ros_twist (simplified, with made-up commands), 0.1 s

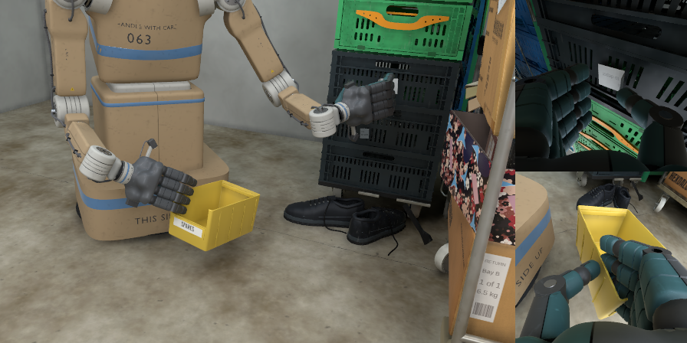R 431 3 235, -7 87 -49, 95 20 22, 0, tips 0 -14 178, 43 9 183, 14 9 183, -14 9 183, -43 9 183. L 461 647 520, -23 94 26, -97 -21 -8, 41, tips 0 39 182, 43 -28 184, 14 -28 184, -14 -28 184, -43 -28 184. Camera 1664 -364 828, -83 41 -37, 42 91 5

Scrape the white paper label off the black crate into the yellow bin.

right_twist: {linear: {x: 0.000, y: -0.001, z: 0.000}, angular: {x: 0.00, y: 0.00, z: 0.00}}
right_gripper: {position: 0.000}
right_thumb: {thumb_x: 0.000, thumb_y: 0.000, thumb_z: 0.000}
right_index: {index_x: 0.000, index_y: 0.000, index_z: 0.000}
right_middle: {middle_x: 0.000, middle_y: 0.000, middle_z: 0.000}
right_ring: {ring_x: 0.000, ring_y: 0.000, ring_z: 0.000}
right_little: {little_x: 0.000, little_y: 0.000, little_z: 0.000}
left_twist: {linear: {x: 0.001, y: -0.001, z: 0.000}, angular: {x: 0.00, y: 0.00, z: 0.00}}
left_gripper: {position: 0.056}
left_thumb: {thumb_x: 0.000, thumb_y: -0.016, thumb_z: 0.004}
left_index: {index_x: 0.000, index_y: 0.000, index_z: 0.000}
left_middle: {middle_x: 0.000, middle_y: 0.000, middle_z: 0.000}
left_ring: {ring_x: 0.000, ring_y: 0.000, ring_z: 0.000}
left_little: {little_x: 0.000, little_y: 0.000, little_z: 0.000}
